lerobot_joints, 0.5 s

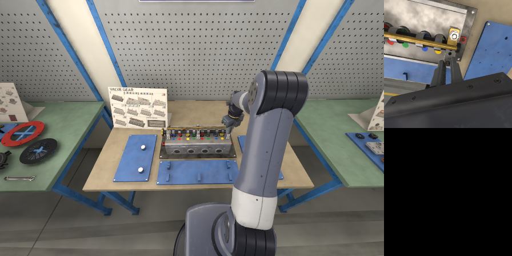R joints 8 42 81 1 58 143, 543 -62 173, -1 1 -100, 49 -87 -1, 12. Torso joints 588. Base. Head 0 48. Camera 20 154 778, 67 0 -74, 0 -100 0
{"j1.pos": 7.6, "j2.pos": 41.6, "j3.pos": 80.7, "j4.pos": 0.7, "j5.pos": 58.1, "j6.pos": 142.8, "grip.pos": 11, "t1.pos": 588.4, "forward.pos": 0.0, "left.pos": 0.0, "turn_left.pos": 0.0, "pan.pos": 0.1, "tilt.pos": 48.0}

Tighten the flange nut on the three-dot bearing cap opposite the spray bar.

{"j1.pos": 7.7, "j2.pos": 38.6, "j3.pos": 80.2, "j4.pos": 0.6, "j5.pos": 61.7, "j6.pos": 142.9, "grip.pos": 32, "t1.pos": 588.5, "forward.pos": 0.1, "left.pos": 0.0, "turn_left.pos": 0.0, "pan.pos": 0.0, "tilt.pos": 47.9}
